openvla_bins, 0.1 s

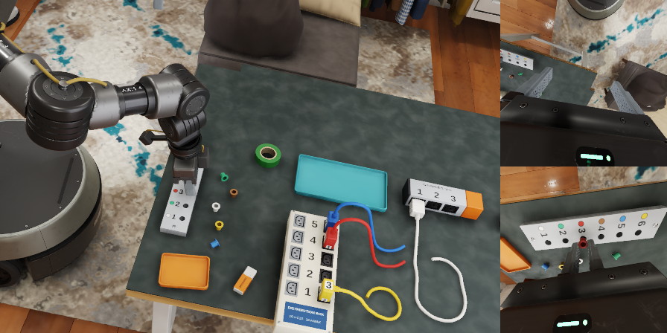R -130 43 1360, 1 66 75, 3 -75 66, 17. L -201 -406 1406, -14 64 75, 3 -76 65, 110. Camera 1113, 14 -64 -75

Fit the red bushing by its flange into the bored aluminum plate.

128 129 129 128 128 128 1 128 128 128 128 128 128 255
